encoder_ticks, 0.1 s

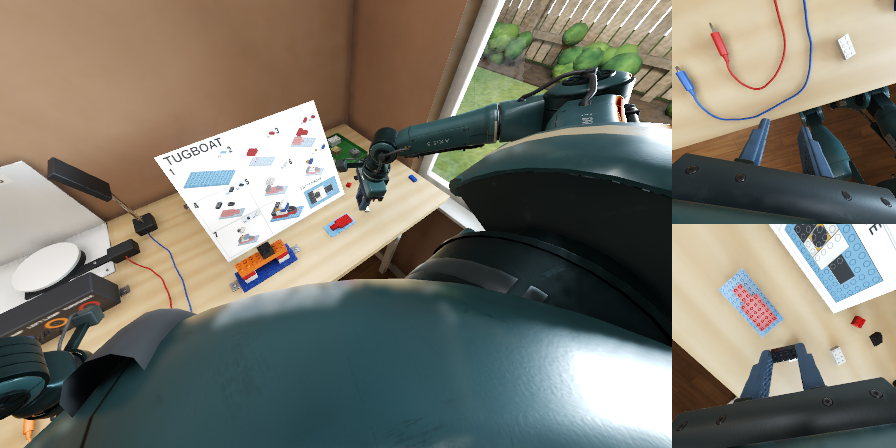R joints 80 78 -108 108 -105 54 -29, 403 -382 847, 17 6 -98, 89 -44 13, 31. L joints 94 58 -125 133 70 -66 -133, 298 218 869, -1 -1 -100, -52 -85 1, 38. Torso joints 430. Base. Head -37 54. Camera 88 -45 1348, 47 -36 -80, -61 -79 0
2954,2933,824,3282,855,2666,1721,31,3117,2706,629,3559,2842,1303,537,38,430,0,0,2048,1622,2657

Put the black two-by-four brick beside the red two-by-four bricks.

2936,2907,825,3278,876,2631,1551,0,3117,2706,629,3559,2842,1303,537,38,430,0,0,2048,1623,2656
